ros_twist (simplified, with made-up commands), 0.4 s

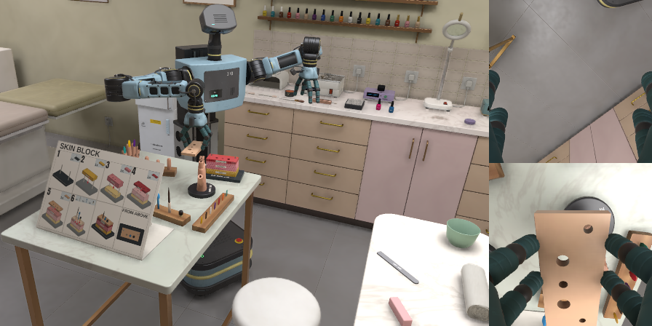R 358 -293 193, 1 -1 -100, 78 62 0, 50, tips 19 -32 131, 19 35 131, -19 35 131, -19 -32 131. L 424 236 329, 0 0 -100, -97 26 0, 112, tips 19 66 131, 19 -66 131, -19 -66 131, -19 66 131. Base. Camera 1664 -1105 809, -71 57 -41, 62 79 4

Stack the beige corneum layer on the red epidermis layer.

right_twist: {linear: {x: -0.024, y: 0.068, z: -0.006}, angular: {x: -0.01, y: 0.00, z: 0.73}}
right_gripper: {position: 0.035}
right_thumb: {thumb_x: 0.000, thumb_y: -0.003, thumb_z: 0.000}
right_index: {index_x: 0.000, index_y: 0.000, index_z: 0.000}
right_middle: {middle_x: 0.000, middle_y: 0.004, middle_z: 0.000}
right_ring: {ring_x: 0.000, ring_y: 0.000, ring_z: 0.000}
left_twist: {linear: {x: 0.000, y: 0.000, z: 0.000}, angular: {x: 0.00, y: 0.00, z: 0.00}}
left_gripper: {position: 0.112}
left_thumb: {thumb_x: 0.000, thumb_y: 0.000, thumb_z: 0.000}
left_index: {index_x: 0.000, index_y: 0.000, index_z: 0.000}
left_middle: {middle_x: 0.000, middle_y: 0.000, middle_z: 0.000}
left_ring: {ring_x: 0.000, ring_y: 0.000, ring_z: 0.000}
cmd_vel: {linear: {x: 0.000, y: 0.000}, angular: {z: 0.000}}
